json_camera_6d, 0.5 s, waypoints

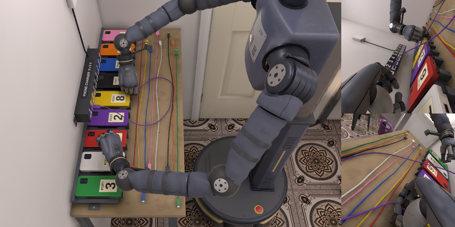R -159 -93 1443, 0 57 82, 19 80 -56, 0, tips 18 38 106, 20 50 107, 7 44 68, -10 41 61, -22 40 55. L -246 110 1224, -63 1 78, -5 100 -5, 1, tips 17 -35 106, 18 -58 108, 6 -43 74, -10 -40 66, -21 -39 59. Base. Camera 1144, 0 -58 -82
{"right": {"position": [-0.159, -0.093, 1.443], "rotation": [0.982, -0.156, 0.109, 0.191, 0.804, -0.563], "gripper": 0.000, "thumb": [0.018, 0.038, 0.106], "index": [0.020, 0.050, 0.107], "middle": [0.007, 0.044, 0.068], "ring": [-0.010, 0.041, 0.061], "little": [-0.022, 0.040, 0.055]}, "left": {"position": [-0.246, 0.110, 1.224], "rotation": [0.774, 0.070, 0.630, -0.047, 0.997, -0.052], "gripper": 0.001, "thumb": [0.017, -0.035, 0.106], "index": [0.018, -0.058, 0.108], "middle": [0.006, -0.043, 0.074], "ring": [-0.010, -0.040, 0.066], "little": [-0.021, -0.039, 0.059]}, "base": [0.000, 0.000, 0.000]}

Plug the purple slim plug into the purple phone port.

{"right": {"position": [-0.159, -0.102, 1.452], "rotation": [0.981, -0.159, 0.109, 0.192, 0.803, -0.564], "gripper": 0.000, "thumb": [0.018, 0.042, 0.105], "index": [0.020, 0.046, 0.105], "middle": [0.007, 0.044, 0.069], "ring": [-0.010, 0.041, 0.062], "little": [-0.022, 0.040, 0.055]}, "left": {"position": [-0.246, 0.110, 1.224], "rotation": [0.776, 0.069, 0.627, -0.045, 0.998, -0.053], "gripper": 0.000, "thumb": [0.017, -0.035, 0.106], "index": [0.018, -0.058, 0.108], "middle": [0.006, -0.044, 0.074], "ring": [-0.010, -0.040, 0.066], "little": [-0.021, -0.039, 0.059]}, "base": [0.000, 0.000, 0.000]}
